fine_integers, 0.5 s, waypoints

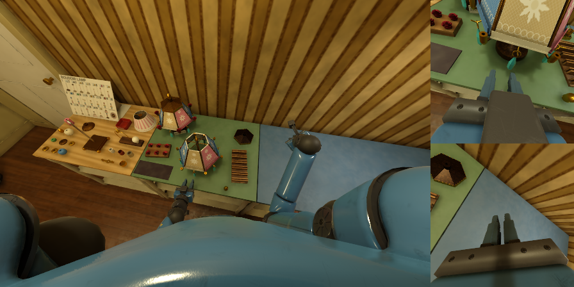R 488 -431 276, 60 -32 -74, 28 -77 57, 13. L 364 129 68, 84 -16 -52, -17 -99 2, 30. Base. Camera 99 -4 885, 54 -3 -84, -6 -100 0
48836,-43129,27564,24636,6306,7356,1287,36406,12902,6839,26421,-2100,14883,2989,0,0,0

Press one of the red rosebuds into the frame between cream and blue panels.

48947,-43140,27559,24643,6307,7348,1287,41488,23064,5705,28344,6256,12981,4589,13,45,-1
